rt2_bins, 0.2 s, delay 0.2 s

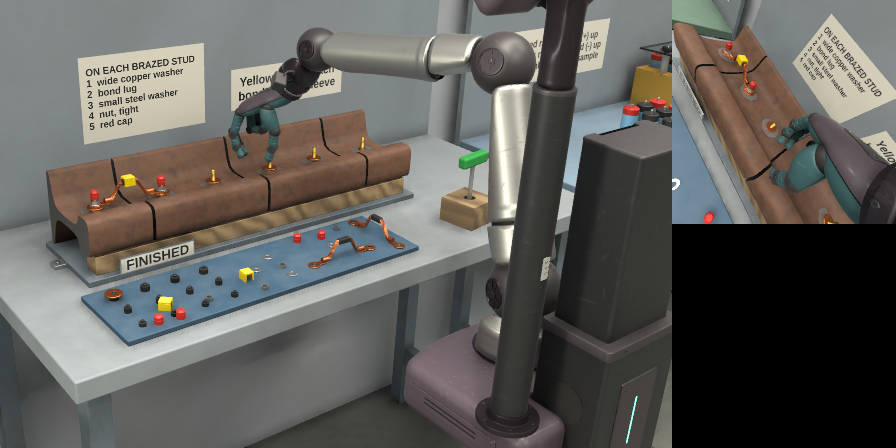R 622 132 962, 0 0 -100, 87 50 0, 39, tips 15 20 125, 24 73 125, 6 74 125, -10 40 66, -21 39 59. Base. Camera -712 1003 1539, 71 -57 -41, -61 -79 4

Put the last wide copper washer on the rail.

0 116 163 126 128 128 128 153 128 128 128 128 128 128 128 128 128 128 128 128 128 128 128 128 128 128
